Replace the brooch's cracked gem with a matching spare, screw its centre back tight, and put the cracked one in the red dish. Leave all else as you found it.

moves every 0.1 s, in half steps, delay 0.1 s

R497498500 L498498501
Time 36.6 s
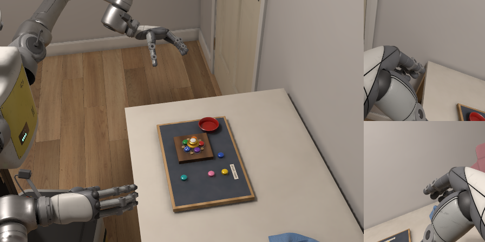C542 R457710425558544569581462456104t509490633i525612635m507613635r489613631e347753371 L487725585547557433417503444104t509510633i525388635m506387635r489387631e387698671

R497494500 L497494500
R498484501e502484499 L497484500e503486500
R498468501e501468502 L497468500e503470500
R498454501e500456500 L498454501e503458500
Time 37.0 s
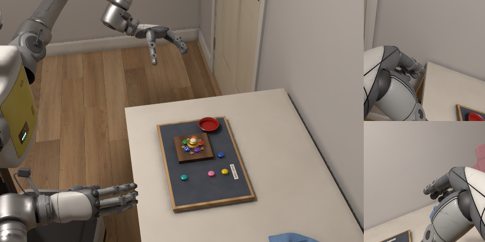C542 R457707425558544569581462456104t509490633i525612635m507613635r489613631e348750371 L487722585547557433417503444104t509510633i525388635m506387635r489387631e387694671

R497444500e503448497 L498446501e502454499
R497444500e505446496 L498444501e502454499
R497450500e503452497 L497450500e502456499
R498456501e502458499 L497456500e502460499
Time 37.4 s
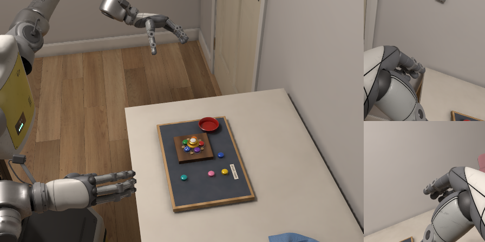C542 R457696425558544568581462456104t509490633i525612635m507613635r489613631e348739371 L487711585547557433417503444104t509510633i525388635m506387635r489387631e386684670

R498458501e503460500 L498458501e503462500
R498456501e500458500 L498456501e503460500
R497454500e500456500 L497454500e503458500
R497456500e500458500 L497456500e502458499
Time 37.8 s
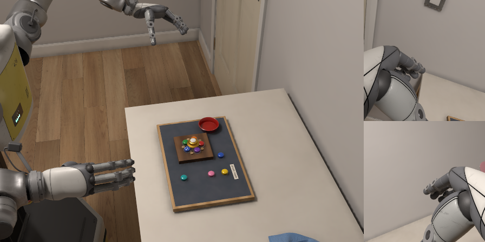C542 R457686425558544569581462456104t509490633i525612635m507613635r489613631e348730371 L487701585547557433417503444104t509510633i525388635m506387635r489387631e387675671

R497464500e498464501 L498464501e503462500
R498476501e495474504 L498476501e503470500
hold
hold
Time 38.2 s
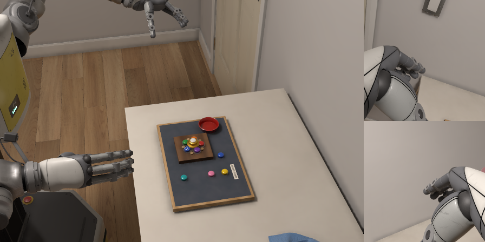C542 R457681426558544569581462456104t509490633i525612635m507613635r489613631e347724372 L488696585547557433417503444104t509510633i525388635m506387635r489387631e387669671

R497498500 L497498500
hold
hold
hold
Ri498500500m499490500r500496501
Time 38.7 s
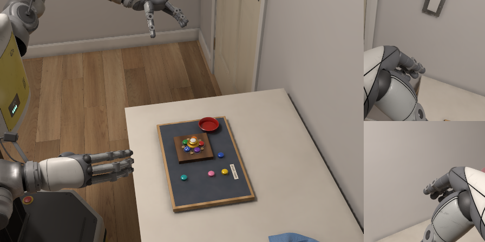C542 R457681425558544569581462456104t509490633i525612635m507613635r489613631e347724371 L487696585547557433417503444104t509510633i525388635m506387635r489387631e387669671

Ri495500500m498463491r499475498
Ri493500500m499442467r499439478
Ri494500499m501451451r500438450
Rm501475461r502464446
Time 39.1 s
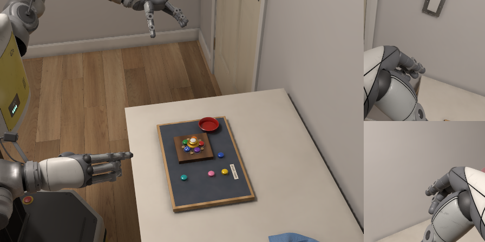C542 R457681425558544569581462456076t509490633i518611635m505554603r488552608e347724371 L487696585547557433417503444104t509510633i525388635m506387635r489387631e387669671

Rm501493483r502491465
Rm501499496
Rm500500494r500500496
Rm500500495
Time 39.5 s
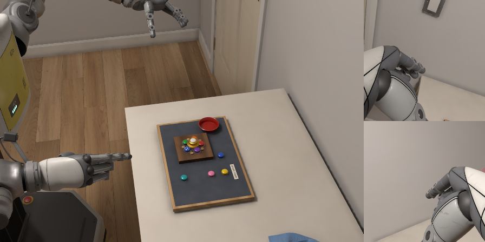C542 R457681425558544569581462456072t509490633i517608636m507548584r489543573e347724371 L487696585547557433417503444104t509510633i525388635m506387635r489387631e387669671

Li498500500m499510500r500504501
Li495500500m499537491r499525499
Li493500500m499558467r499561478
Li494500500m501549451r500562450
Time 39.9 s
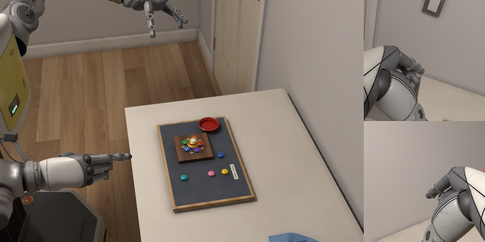C542 R457681425558544569581462456072t509490633i517608636m506547581r489544572e347724371 L487696585547557433417503444086t509510633i520387635m506428623r487420628e387669671

Lm501525461r502536445
Lm501506483r502509465
Lm500502492
Lr500500496
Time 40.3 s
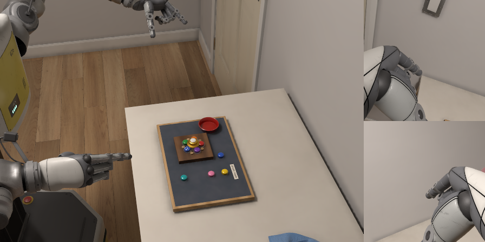C542 R457681425558544569581462456072t509490633i517608636m506547581r489544572e347724371 L487696585547557433417503444074t509510633i517388634m506452586r489457574e387669671

Lm500500496
B501499500
B507494500
B518484500
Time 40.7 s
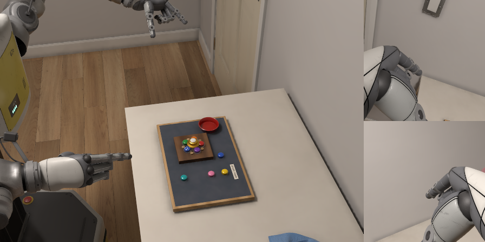C542 R457681425558544569581462456072t509490633i517608636m506547581r489544572e348724371 L488696585547557433417503444073t509510633i517388634m506453581r489456572e387669670

B527476500
B529474500
B523479500
B512490500
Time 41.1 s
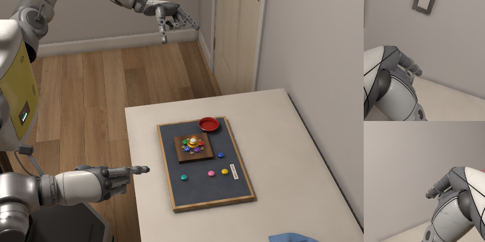C542 R471682413558544569581462455072t509490633i517608636m506547581r489544572e359724361 L501697573547558433417503444074t509510633i517388634m506453581r489456572e398669660

hold
hold
hold
hold
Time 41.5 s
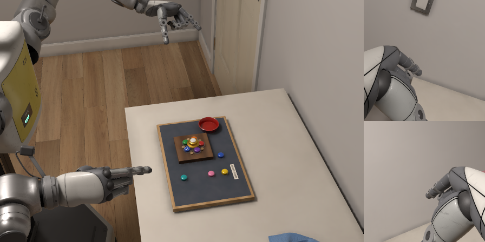C542 R468681415558544568581461456072t509490633i517608636m506547581r489544572e360724360 L499696575547557433417503444074t509510633i517388634m506453581r489456572e398668659

hold
hold
hold
hold
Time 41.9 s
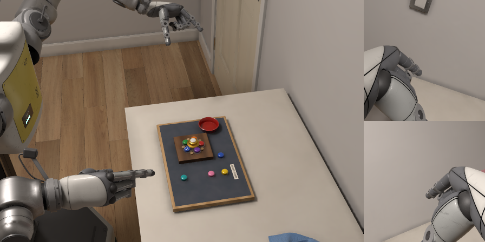C542 R470681414558544569581462456072t509490633i517608636m506547581r489544572e360724360 L500696573547557433417503444074t509510633i517388634m506453581r489456572e399669659

hold
hold
hold
hold
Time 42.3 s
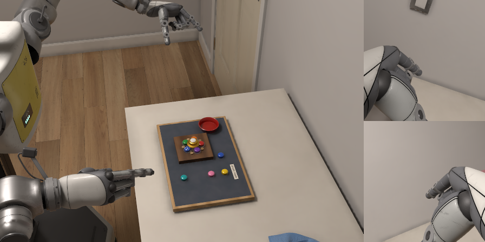C542 R470681414558544569581462456072t509490633i517608636m506547581r489544572e360724360 L500696574547557433417503444074t509510633i517388634m506453581r489456572e399669659

R501500504498502501500t501505501i499500500 L498500494503502500500t501495501i500508501
R508506509494504502500t501509501i499496500 L500506487505504503500t501491501i499512501
R517512514488506508500t502511501i500493500 L503514476512506508500t502489501i500513501
R525520520485508510500t502510500i501491499 L505518466518508511500t502490500i500510500
R532528528482510513500t501509499i500491499 L508524454526512515500t502491500i500510500
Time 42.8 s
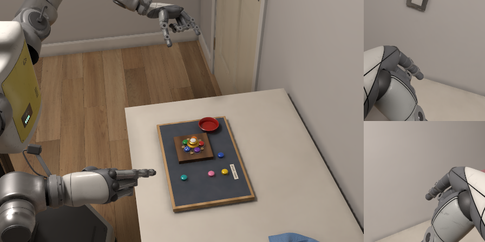C542 R472683416559548565581462455060t510499634i516603636m506547581r489544572e362721358 L500698571544562435415504447059t510501634i516400635m506453581r489456572e403672659

R537534531480514517500t502509495i500491495 L510530441534516518500t502491500i500510500
R540540531480518523500t502509492i499490492 L511536430541520523500t502490500i500511500
R540548528483520526500t502510490i500490490 L511540421546522526500t502490500i500511500
R538550523485520529500t502510493i500491493 L512542419551522525500t502491500i500505500
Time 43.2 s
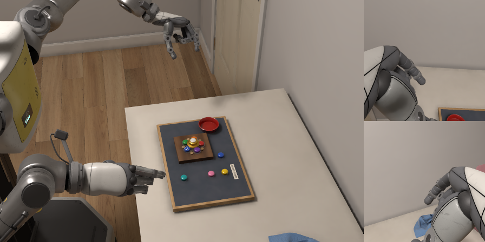C542 R481693422556565550581467451038t513513628i516587629m506547581r489544572e376699353 L502707558525583450409503459037t512488634i516415635m506453581r489456572e431681647

R536552517488520535500t502510496i501491496e591402501 L512542416549522523500t500502500i500501500
R530550511489522539500t501508498i501490499e608456512 L510544417545520519500t500495499i501509499m500500499r500500499
R530548511489522539500i501490500e623506523 L509546418539520514500t500502500i500502500m500501500r501500500
R533546514486520539500i501495500 L509546421531520508500t500498500
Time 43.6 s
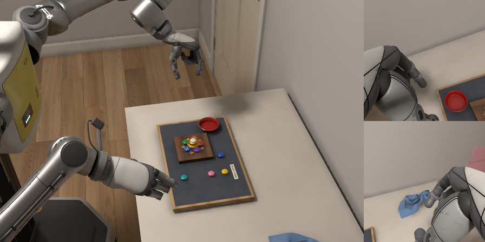C542 R489705425544582536579483441021t515525622i517575624m506547581r489544572e397688355 L504717541505598480403499474028t513482634i517423635m506453580r489456571e455681625

R536546517479518537500t501503500i501496500 L507546423524522503500t500496500
R538546520474516528500 L507546425517528501500t501490499i501509499m500500499r499500499
R541546520470516518500t501504500i500498500 L505546427511532498500t500499500i499500500m500499500r499500500
R538544517470514508500t501504500e586502547 L505544432506534498500t500499500i499500500
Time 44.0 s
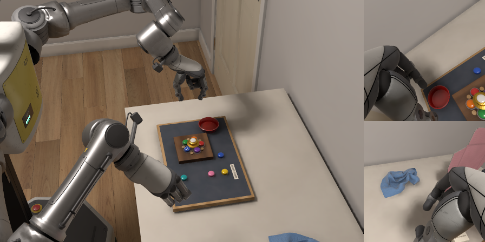C542 R496716426527594518573492433015t516528622i518570624m507547580r489544572e422693364 L506728525499600497400499492021t514476634i517425635m506454580r489456571e465684609

R533542514472510498500t500501500i500497499e561486537 L504538441503534497500t500502500i499495500
R525538507477506491500t500505499i501493497m500500498r500500498e537484521 L504530452500530497500
R518532506482504489500t500502500i499500500m500500499r500500499e525490513 L501524462499526498500
R511524501490502488500i499502501m500500501e512498508 L501518473498520501500
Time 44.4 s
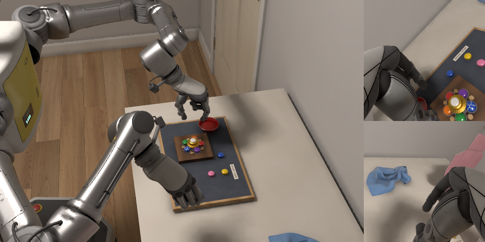C542 R503724428528596500569480430010t516531622i519567623m507547580r489544571e430691369 L507735514500600500401500513025t514478634i516421635m507453580r489456571e468687604

R506514500494502490500m500500501r500500501 L501510483498514501500
R500506500
R500498503500500497500 L498498501499502498500
R497498503
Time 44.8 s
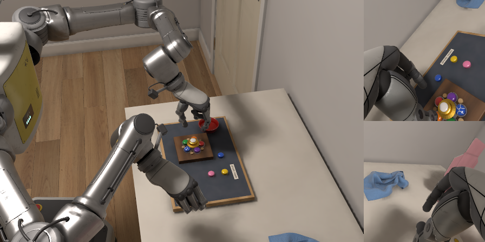C542 R505728427535594494566471431010t517532622i518569624m507547580r489544571e431691370 L507738510500600500403499524025t514478634i516420635m507453580r489456571e468690602

hold
L498498501
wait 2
R497496503 L497496503
hold
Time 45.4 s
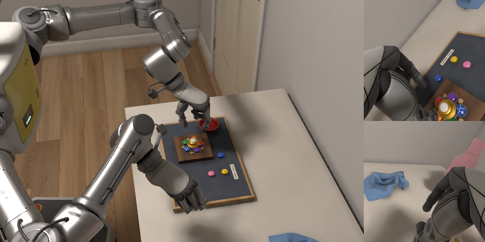C542 R505728427535594495566471431010t517532622i518569624m507547580r489544571e431691370 L507738510500600500403500524025t514478634i516420635m507453580r489456571e468690602

hold
hold
L497510500t500497500i500503500
L496524498t500496500i500504500m500500499
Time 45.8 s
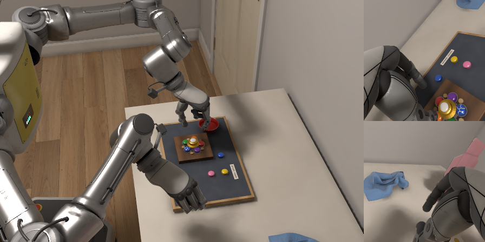C542 R505728427535594495566471431010t517532622i518569624m507547580r489544571e431691370 L507738510500600500403500524025t514478634i516420635m507453580r489456571e468690603

L493540498t501486498i502513498m500500497r500500498
L493550498t500499500i500501500m500501500r501500500
L496548498t500494499i500506499m500501500r500500499
L496538498t499506501i499495501m500500502r500500501
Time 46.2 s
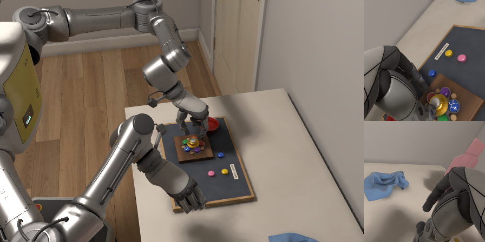C542 R505728427535594495566471431010t517532622i518569624m507547580r489544571e431691370 L507748509500600500403500524014t515471633i517427635m507454579r489456571e468695602

L496528501i499496501
L497516503
L498506501
hold
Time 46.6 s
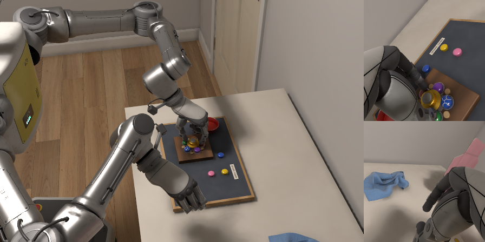C542 R505728427535594495566471431010t517532622i518569624m507547580r489544571e431691370 L506752509500600500403500524020t514475634i516424636m507453580r489456571e468698602

hold
hold
Le503480497
Le509438495
L498498501e512406487
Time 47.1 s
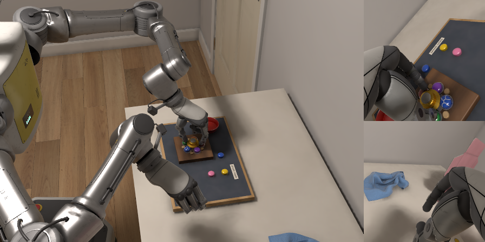C542 R505728427535594495566471431010t517532622i518569624m507547580r489544571e431690370 L506752509500600500403500524021t514475634i516423636m507453580r489456571e469692601

Le512396477
Le506392474
Le502394466
Le499398456
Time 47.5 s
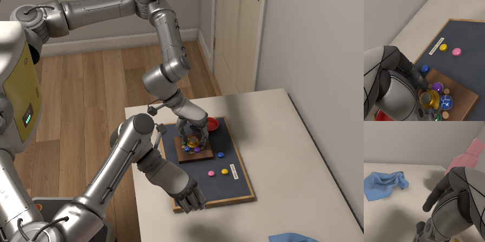C542 R505728427535594495566471431010t517532622i518569624m507547580r489544571e431691370 L506753508500600500403500524021t514475634i516423636m507453580r489456571e470669596

Le497404444
Le493408437
Le488412428
L497498503e483416422
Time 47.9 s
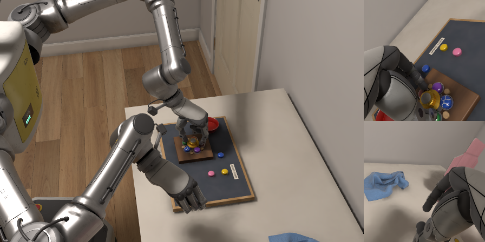C542 R505728427535594495566471431010t517532622i518569624m507547580r489544571e431690370 L506753508500600500403500524021t514475634i516423636m507453580r489456571e469654587

Le479422415
Le476428405
Lt501497501i500504500e479448418
L500498503t501495501i500506500
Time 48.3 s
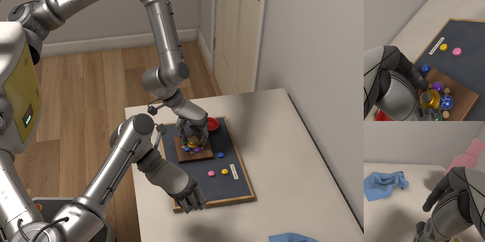C542 R505728427535594495566471431010t517532622i518569624m507547580r489544571e431690370 L506752509500600500403500524021t514475634i516424636m507453580r489456571e463634566

Lt501495500i500506500
Lt501494500i500506500
Lt501495500i500506500
Lt500499500i500502500
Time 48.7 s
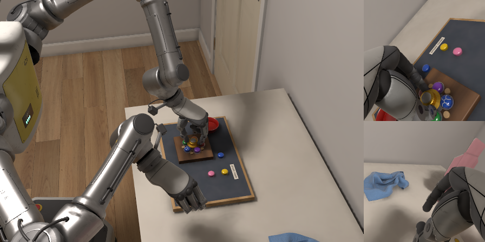C542 R505728428535594495566471431010t517532622i518569624m507547580r489544571e431690370 L507753509500600500403500524012t515470635i516430636m507453580r489456571e463633565

Lt501493498i501508498m500500499r500500499
Lt501487496i502514495m500500496r500500497
Lt502482494i503518493
Lt502482494i503517494m500500496r500500497
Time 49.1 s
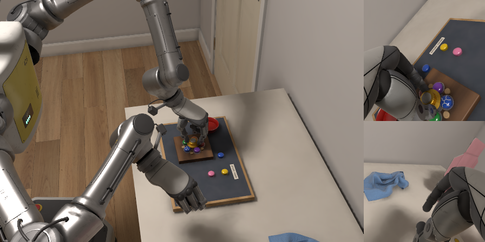C542 R505728427535594495566471431010t517532622i518569624m507547580r489544571e431690370 L507753509500600500403500524011t515470634i517431636m507453579r489456570e463633565

L497498503500492500500t502481494i503518494m500500497r500500497
L497498503500478500500t502482495m500500497r500500497
L498498501500458500500t501482495m500500497r500500497e502506466
L497498500500438500500t501482495m500500497r500499497
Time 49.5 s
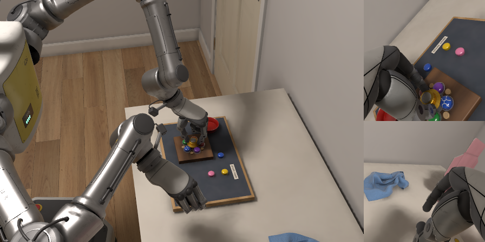C542 R505728427535594495566471431010t517532622i518569624m507547580r489544571e431690370 L507753509500600500401500517010t515469634i517431635m507453574r489456566e463634563

L498498501500418500500t501482495m500500497r500499497
L498500501500398500500t502482495m500500497r500499497e506530431
L498500501501384502500t502481495m500500497r500499498
L497498500501380502500t502481495m500499498r500499498
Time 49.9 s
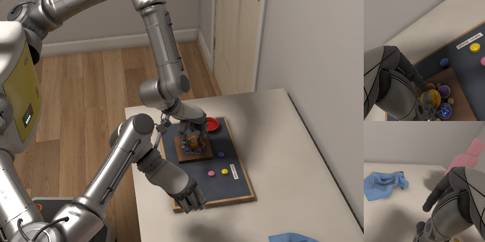C542 R505728427535594495566471431010t517532622i518569624m507547580r489544571e431690370 L507752509500600499413500451011t515469634i517432635m507453570r489455562e464638549

L497498500501378502500t502481495m500499498r500498499
L498500501500378500500t502482494
L498500501500378500500t502482494e518572469
L498500501500380500500t502482495
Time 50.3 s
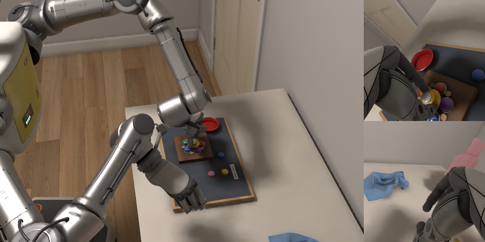C542 R505728427535594495566471431010t517532622i518569624m507547580r489544571e431690370 L507752509500600500472500404011t515469634i517432635m507452568r489453560e467648543

L498498501500380500500t502482495
L498500501500380500500t502482495e520578511
L500500503500380500500t502483495
L500500503499380498500t502483495
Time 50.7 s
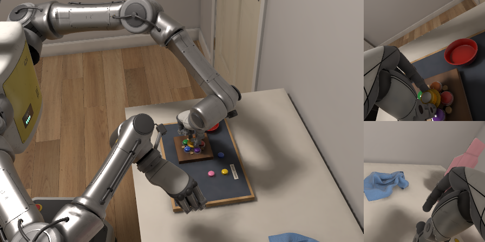C542 R505728427535594495566471431010t517532622i518569624m507547580r489544571e431690370 L506752509500600501556501417010t515468634i517431636m507452568r489453560e471662542

L500498503497378500500t502483495
L500498503497378500500t502483495e514522580
L498498504499378498500t502483495
L498498504499378498500t502483495
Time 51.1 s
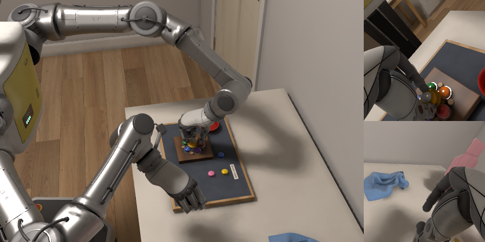C542 R505728427535594495566471431010t517532622i518569624m507547580r489544571e431690370 L506752508500600501600500501010t515468634i517431636m507452568r489453560e475669559

L500498506497378500500t502483495e495474613
L500498503497378500500t502483495
L498498504499378498500t502483495
L497498503499378498500t502483495
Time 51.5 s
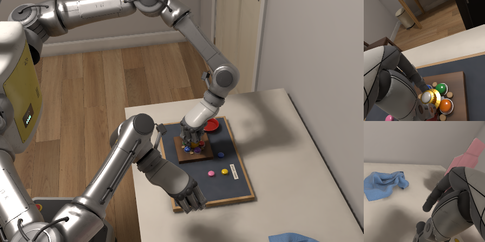C542 R505728427535594495566471431010t517532622i518569624m507547580r489544571e431690370 L507752509500600501563499577011t515468634i517431636m507452568r489453560e472661582

L497498503497378497500t502483495
L498498504497378497500t502482495
L497498503499378498500t502482495
L498498501499378498500t502482495
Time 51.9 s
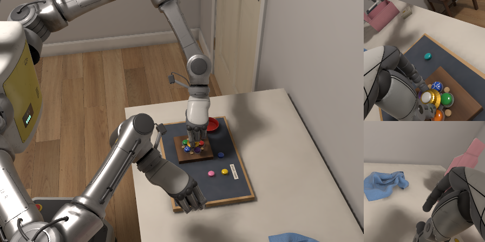C542 R505728427535594495566471431010t517532622i518569624m507547580r489544571e431690370 L507752509499600501480499598011t515468634i517431636m507452568r489453560e466649592

L498498501499378498500t502482495
L498496501500378497500t502482495e498458430
L497498503502386496500t502482495e508496448
L495500507504402499500t502481495e517522464
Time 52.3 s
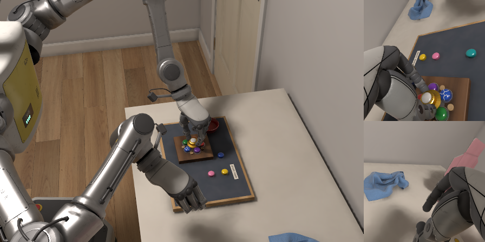C542 R505728427535594495566471431010t517532622i518569624m507547580r489544571e431690370 L507752508499600498418500557011t515470634i517433635m507452568r489453560e464639583

L495502507504424499500t502481494e515520463
L495500504504446499500t502481494e510508460
L494500502502468499500t502482495
L497500503502486499500t502482495
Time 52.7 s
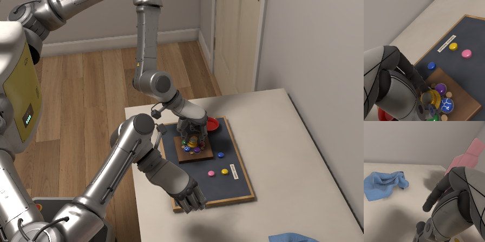C542 R505728427535594495566471431010t517532622i518569624m507547580r489544571e431690370 L507752509500600500400500500011t515469634i517432635m507452568r489453560e467642575

Lt502482495
L497500503t502482495
Lt502482495
Lt501490497i501510497
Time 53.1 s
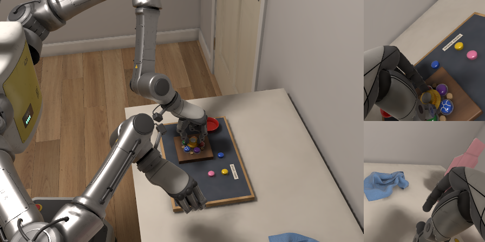C542 R505728427535594495566471431010t517532622i518569624m507547580r489544571e431690370 L507752509501600500400501497011t515469634i517432635m507452568r489453560e467642574

Lt500499500i500501500
L498498501500506500500t500501500i500499500
L500496503500514500500
L498496504498526501500t500500499i500499500
